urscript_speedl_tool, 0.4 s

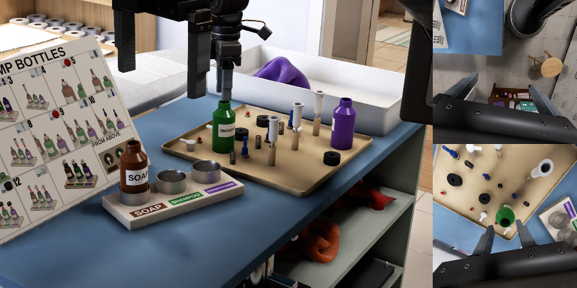R 30 505 1434, 0 100 0, 20 0 -98, 46. L -58 245 751, 0 100 0, 71 0 -71, 110. Base. Camera 650, 1 40 91, 100 -3 0

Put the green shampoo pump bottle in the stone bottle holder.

speedl(in_tool([0.000, 0.001, 0.014, 0.00, 0.00, 0.00]), a=5) # right
rq_move(149) # right
speedl(in_tool([0.000, 0.000, 0.000, 0.00, 0.00, 0.00]), a=5) # left
rq_move(0) # left
set_base([0.000, 0.000, 0.000])
